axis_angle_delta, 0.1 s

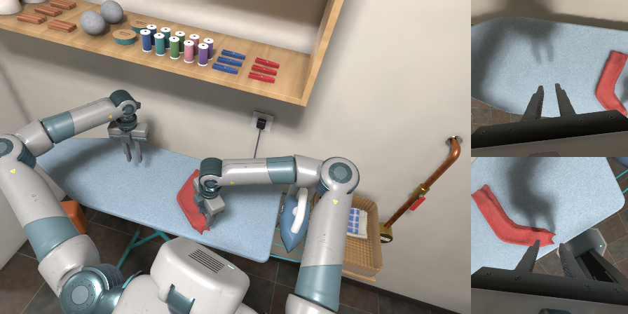R 434 93 969, 4 5 -100, -68 -73 -7, 49. L 571 433 1000, 0 0 -100, 25 -97 0, 30. Base. Camera -81 -56 1844, 69 10 -72, 27 -96 11

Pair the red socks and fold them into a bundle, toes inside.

right position: -0.3 0.1 -2.9
left position: 0.0 0.0 0.0
base: 0.0 0.0 0.0
